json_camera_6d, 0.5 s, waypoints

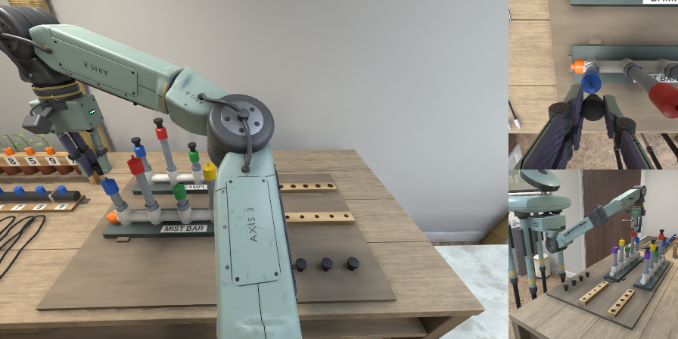R -348 -10 466, 0 82 57, 100 -2 2, 22. Base. Head 0 35. Camera 485, 0 -81 -58
{"arm": {"position": [-0.348, -0.010, 0.466], "rotation": [-0.024, -0.573, 0.819, 1.000, -0.017, 0.017], "gripper": 0.022}, "base": [0.000, 0.000, 0.000], "head": [0.003, 0.618]}

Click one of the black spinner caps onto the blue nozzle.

{"arm": {"position": [-0.351, -0.005, 0.479], "rotation": [-0.025, -0.578, 0.816, 1.000, -0.019, 0.017], "gripper": 0.012}, "base": [0.000, 0.000, 0.000], "head": [0.004, 0.616]}
